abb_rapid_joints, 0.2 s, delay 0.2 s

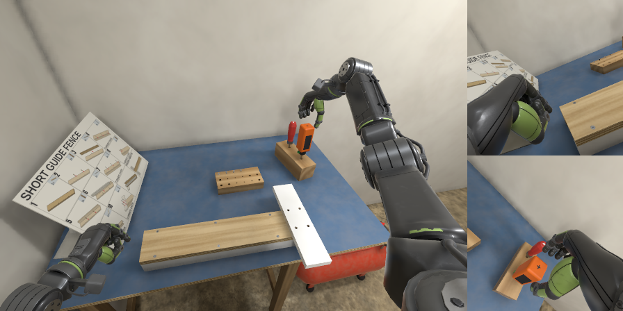R joints 69 49 -17 40 50 -77 -25, 591 -596 1056, 0 0 -100, 100 -5 0, 60, tips 15 9 124, 21 85 126, 4 85 125, -12 85 122, -28 86 109. L joints 15 30 -31 110 31 -38 24, 507 73 908, 30 -47 -83, -85 26 -46, 0, tips 21 -44 80, 17 -48 124, 6 -44 75, -10 -40 66, -22 -38 59. Torso joints 466. Base. Camera 100 -41 1447, 69 -35 -63, -45 -89 0
T_ROB_R: MoveAbsJ [69.3,49.2,-16.7,39.8,50.1,-76.7,-25.4], vmax, fine, tool0;
T_ROB_R: g_MoveTo 60.4;
T_ROB_R: Set_thumb [15.0,9.2,124.2];
T_ROB_R: Set_index [20.6,84.6,125.5];
T_ROB_R: Set_middle [3.9,84.7,125.3];
T_ROB_R: Set_ring [-12.4,85.0,121.6];
T_ROB_R: Set_little [-27.6,86.4,109.4];
T_ROB_L: MoveAbsJ [14.7,30.1,-30.5,110.0,31.0,-37.7,23.7], vmax, fine, tool0;
T_ROB_L: g_MoveTo 0.0;
T_ROB_L: Set_thumb [21.2,-44.3,80.4];
T_ROB_L: Set_index [17.4,-47.6,124.1];
T_ROB_L: Set_middle [6.1,-43.6,74.7];
T_ROB_L: Set_ring [-9.8,-40.2,66.4];
T_ROB_L: Set_little [-22.3,-38.5,59.4];
Set_torso [466.5];
Set_base [0.0,0.0,0.0];

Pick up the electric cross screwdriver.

T_ROB_R: MoveAbsJ [61.6,49.3,-16.3,47.2,46.6,-72.7,-12.4], vmax, fine, tool0;
T_ROB_R: Set_thumb [15.0,8.9,124.1];
T_ROB_R: Set_index [20.6,84.4,125.5];
T_ROB_R: Set_middle [3.9,84.5,125.2];
T_ROB_R: Set_ring [-12.4,84.9,121.6];
T_ROB_L: MoveAbsJ [14.7,30.1,-30.6,109.9,31.0,-37.7,23.7], vmax, fine, tool0;
T_ROB_L: Set_thumb [21.7,-44.4,80.0];
T_ROB_L: Set_index [16.6,-47.2,124.6];
T_ROB_L: Set_middle [6.1,-43.0,74.9];
T_ROB_L: Set_ring [-9.9,-40.3,66.7];
T_ROB_L: Set_little [-21.8,-38.4,60.1];
